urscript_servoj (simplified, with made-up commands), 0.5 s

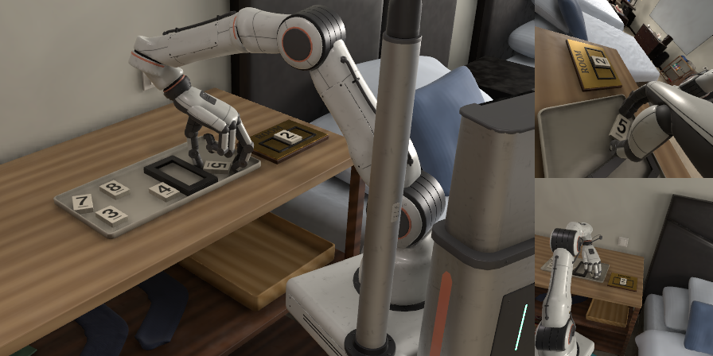R joints -26 31 80 -62 127 106, 547 153 25, -2 1 -100, -56 -83 0, 67, tips 21 22 177, 34 111 178, 9 111 178, -14 57 94, -30 55 84. Torso joints 329. Base. Camera -770 776 785, 76 -44 -48, -49 -87 1
servoj([-0.4598, 0.5428, 1.4048, -1.0811, 2.2192, 1.8527])
rq_move(130)
set_thumb([0.021, 0.022, 0.177])
set_index([0.034, 0.111, 0.178])
set_middle([0.009, 0.111, 0.178])
set_ring([-0.014, 0.057, 0.094])
set_little([-0.030, 0.055, 0.084])
set_torso([0.329])
set_base([0.000, 0.000, 0.0000])

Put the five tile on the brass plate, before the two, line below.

servoj([-0.4603, 0.5450, 1.4115, -1.0715, 2.2034, 1.8675])
rq_move(163)
set_thumb([0.022, 0.035, 0.176])
set_index([0.034, 0.103, 0.178])
set_middle([0.009, 0.103, 0.177])
set_ring([-0.014, 0.057, 0.090])
set_little([-0.029, 0.055, 0.080])
